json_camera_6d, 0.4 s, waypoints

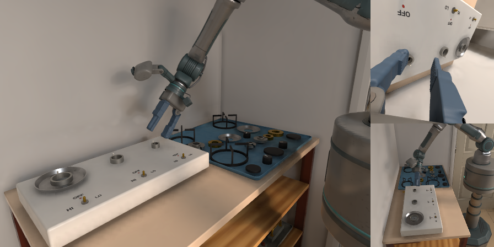R -111 14 806, -52 84 -13, -64 -48 -60, 52. Base. Camera 387, -3 -96 -28
{"arm": {"position": [-0.111, 0.014, 0.806], "rotation": [0.566, 0.230, -0.792, -0.640, -0.483, -0.597], "gripper": 0.052}, "base": [0.000, 0.000, 0.000]}

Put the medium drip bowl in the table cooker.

{"arm": {"position": [0.005, 0.007, 0.907], "rotation": [0.448, 0.249, -0.859, -0.780, -0.360, -0.512], "gripper": 0.052}, "base": [0.000, 0.000, 0.000]}
